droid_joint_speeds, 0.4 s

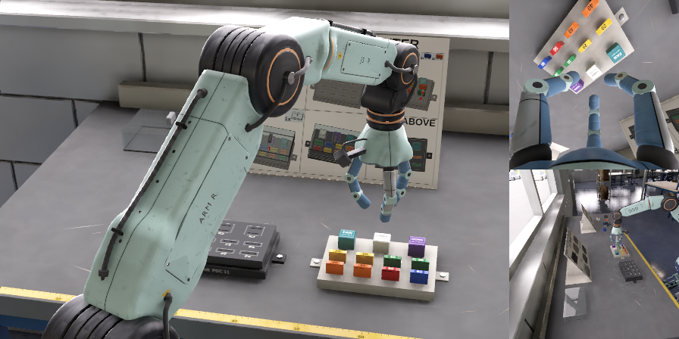R joints 17 33 69 4 68 -44, 556 -175 112, 0 0 -100, 90 43 0, 41, tips 0 -33 146, 22 13 146, -22 13 146. Torso joints 172. Base. Camera -665 -417 844, 82 31 -47, 34 -94 -3

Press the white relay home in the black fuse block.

[0.01, 0.12, 0.05, 0.03, -0.17, 0.60, 0.72, 0.000, -0.005, 0.005, 0.031, 0.017, 0.012, -0.031, 0.017, 0.012, 0.000, 0.000, 0.000, 0.000]
